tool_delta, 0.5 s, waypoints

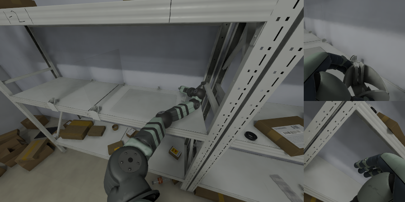R 373 705 -129, 7 91 42, 48 -39 78, 81, tips 13 -11 103, 18 89 104, 3 89 105, -11 90 102. L 265 403 708, 32 59 74, 85 16 -50, 45, tips 13 -11 104, 20 -69 105, 6 -68 105, -8 -36 47. Base. Head 65 36. Camera 1552, 0 58 81, 100 0 0

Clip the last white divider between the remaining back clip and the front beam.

R500500500500500500500t500500500i500500500m500500500r500500500 L503500498500500500485t503464489i499518497m499520494r500500500 B500500500 E500500
